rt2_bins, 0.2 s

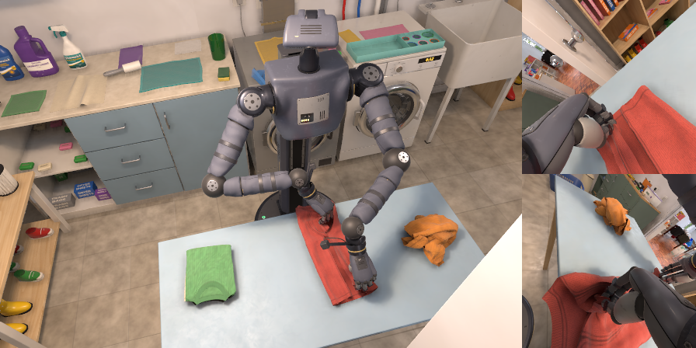R 364 -25 41, 0 0 -100, 65 76 0, 0, tips 17 46 122, 22 59 126, 4 55 125, -13 51 122, -28 52 110. L 661 -6 36, 0 8 -100, -100 1 0, 0, tips 14 -52 120, 21 -59 126, 5 -51 123, -13 -50 122, -27 -52 109. Base. Camera 1116 -384 1237, -65 11 -75, 23 97 -6

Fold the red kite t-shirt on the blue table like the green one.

0 128 128 128 128 128 128 255 128 128 128 128 128 128 128 128 128 128 128 128 128 128 128 128 126 127 122 128 128 255 128 128 128 128 128 128 128 128 128 128 128 128 128 128 128 128 128 128
